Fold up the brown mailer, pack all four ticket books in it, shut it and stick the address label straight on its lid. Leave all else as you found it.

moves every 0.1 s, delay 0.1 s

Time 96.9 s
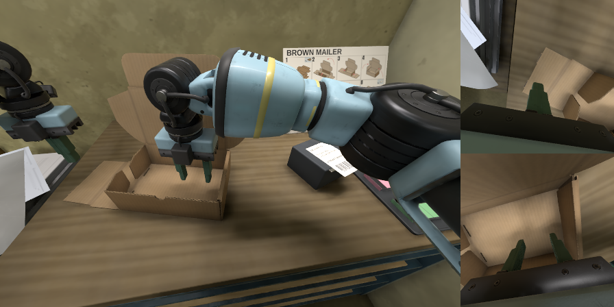C540 R481579315501600501599499486050e553530290 L402572325501600500600499507000e370529255 E499540

R501518500 L485524504501514500500e496509497
R500513500 L494519502
R500511501 L499510500
R501510501
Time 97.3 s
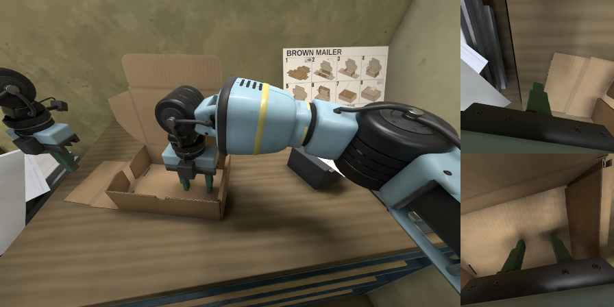C540 R481589315500600500599500486050e554536291 L395583327501600500599500485000e369533254 E499540

R501510501 L500501500
hold
hold
hold
R501511501 L502511500499499500500
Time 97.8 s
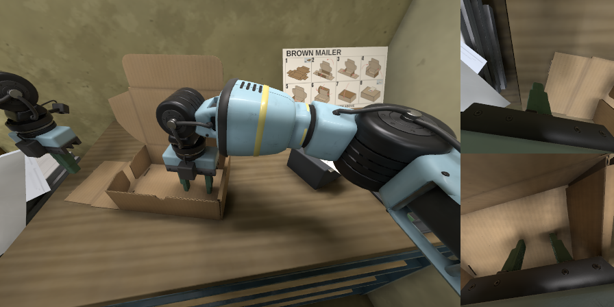C540 R481589315500600501599501486050e554536292 L395583327500600501599500485000e368534254 E499540

R501512501 L503520500499498500500
L504520500
R501513501 L504513500
L506507500
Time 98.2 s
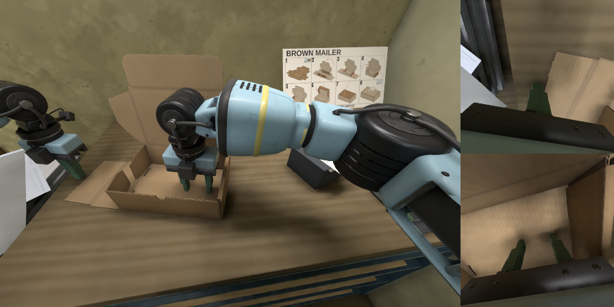C540 R481589315500600501599501486050e553536292 L396589326500600500599500487000e368536254 E499540

L508503500
L508497501500500497500
L506491501499500493500
L507485501499500488500
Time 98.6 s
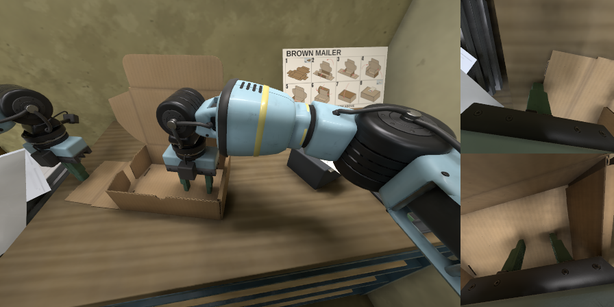C540 R481589315500600501599501486050e554536292 L398590326501600500599499487000e368536254 E499540

L509482501499501485500
L511482500500500483500
L514483500501500482500
L516483500503499482500
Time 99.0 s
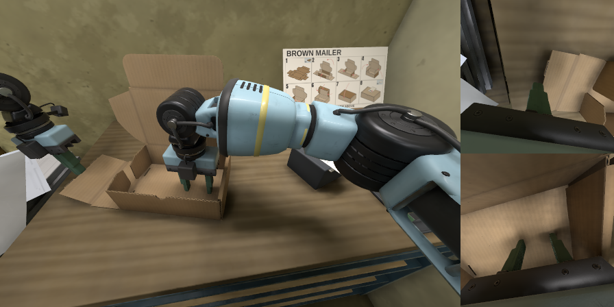C540 R481589315500600501599501486050e554536292 L400583326520598499597480488000e367536253 E499540

L517485499504499483500
L512491500503499489500
hold
hold
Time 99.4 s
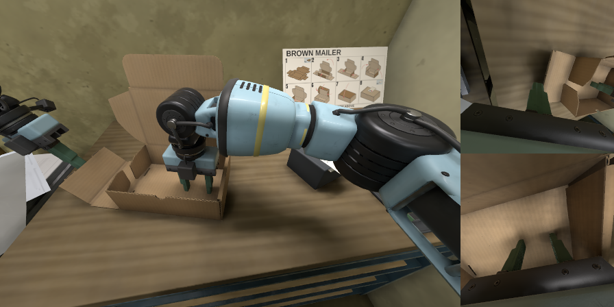C540 R481589315500600501599501486050e554536292 L405577325540591504591460488000e365537249 E499540

hold
L504499501497502493512
L507498501495503487500
L507498501495503485500e502502504
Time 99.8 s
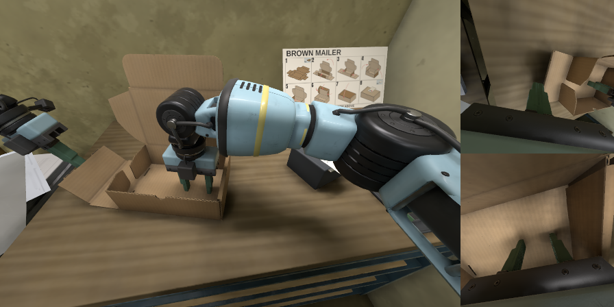C540 R481589315499600501599501486050e553536292 L406576325544590502589456488006e365538249 E499540

L507497501495502485500e503505505
L507496501495502485500e503514506
Re500503500 L507496500495502486528e504523509
L510493499496502487500
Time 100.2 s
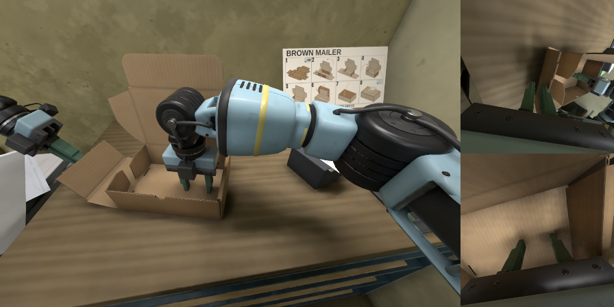C540 R481588315499600501599501486050e554536292 L409574324563578494577437490012e366540252 E499540

L513492498498501489524
L513502497500500500500
L510514497501500511476
L504516499502500515500
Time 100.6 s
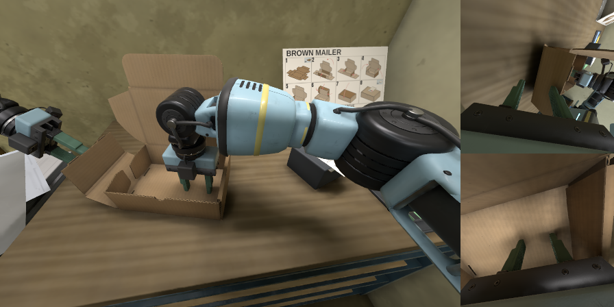C540 R481589315500600501599501486050e554535292 L413572323571569491569428491050e367546253 E499540

L498512501502500515500
L495509501501500514500
L496508501501500512500
L498506501501500508500
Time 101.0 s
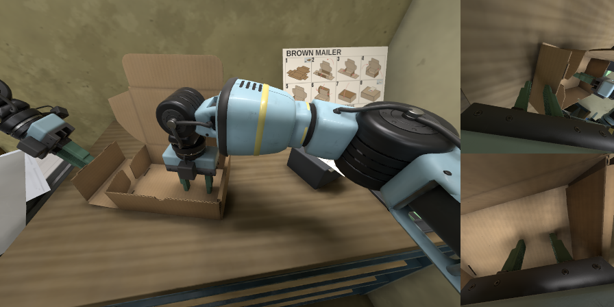C540 R481589315500600501599501486050e554535292 L413577323556583493582444489026e366544252 E499540

hold
hold
L499502501499500501474
hold
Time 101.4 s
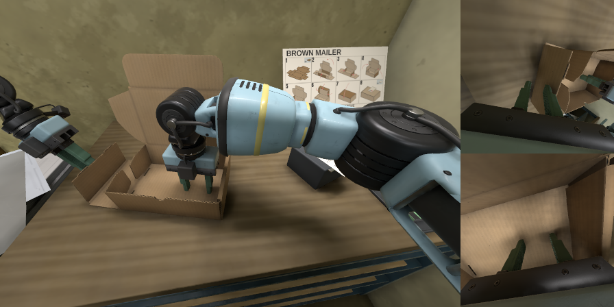C540 R481589315500600501599501486050e554535292 L413578323550586494586450489026e366543252 E499540

L500502502500500500500
hold
hold
hold
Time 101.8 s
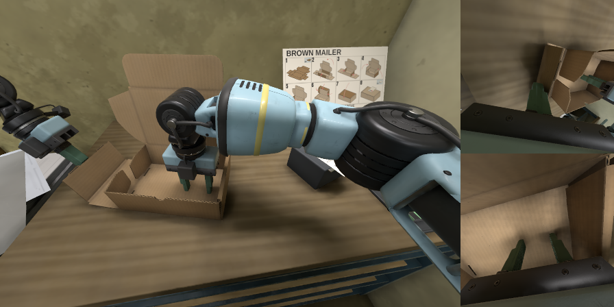C540 R481589315500600501599501486050e554535292 L413578323550587494586450489000e367543253 E499540

hold
L490492502499500497500
L480482503499500494500
L478476504499500494500
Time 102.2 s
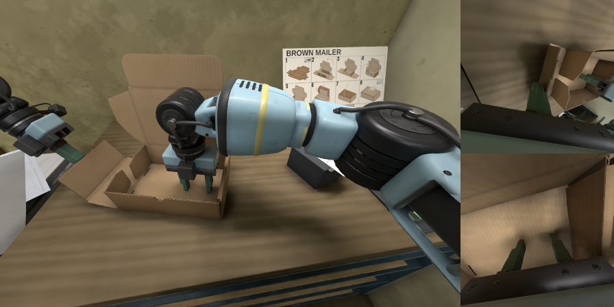C540 R481589315499600501599501486050e553535292 L410575323552585493584447489000e366543253 E499540

L482476503499500496540
L491484502500500498540
L497496502500500499540
L499502502500500500534
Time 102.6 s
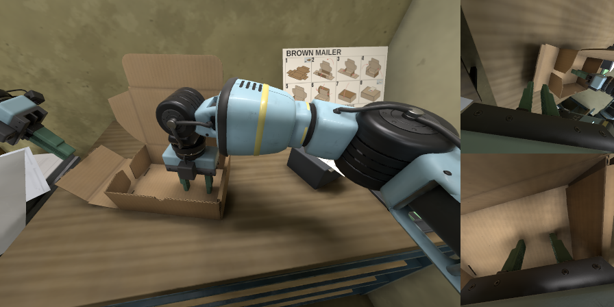C540 R481589315499600501599501486050e553535292 L404567324557582493581443489023e367541253 E499540

hold
L500501501
L501503501
L508513500
